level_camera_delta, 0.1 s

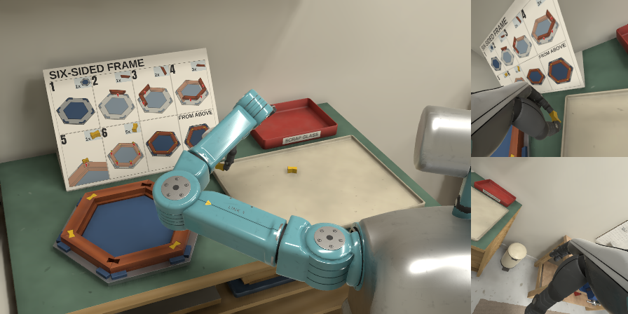R 747 591 1044, 0 100 0, -3 0 100, 96, tips 15 -12 123, 21 106 124, 4 106 125. L -16 824 1199, 7 100 4, 87 -4 -49, 9, tips 15 -31 124, 16 -65 125, 7 -45 63. Base. Camera 891, 1 56 83, 100 -3 0

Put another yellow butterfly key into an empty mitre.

R500500500 L445500485501487499491t501489497i501511497m500500500 B500500500
